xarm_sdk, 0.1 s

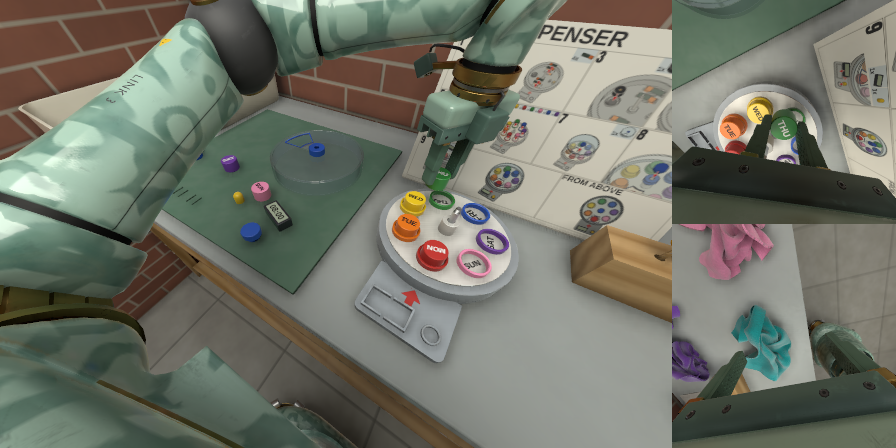R 360 -524 218, 0 0 -100, -100 -1 0, 110. L 587 53 100, -2 0 -100, 80 -59 -1, 34. Base. Head 32 50. Camera 238 40 330, 54 34 -77, 53 -85 0
right.set_servo_cartesian([359.8, -524.1, 217.7, -180.0, 0.2, -89.7])
right.set_gripper_position(850)
left.set_servo_cartesian([586.5, 53.3, 99.8, -179.2, 0.4, 53.6])
left.set_gripper_position(262)
base.move(0.0, 0.0, 0.0)
head.move(31.9, 50.1)

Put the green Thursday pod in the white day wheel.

right.set_servo_cartesian([359.6, -523.4, 218.1, -179.9, 0.2, -89.7])
left.set_servo_cartesian([593.5, 36.2, 87.7, -179.8, 0.3, 53.6])
left.set_gripper_position(240)
base.move(0.1, 0.1, 0.0)
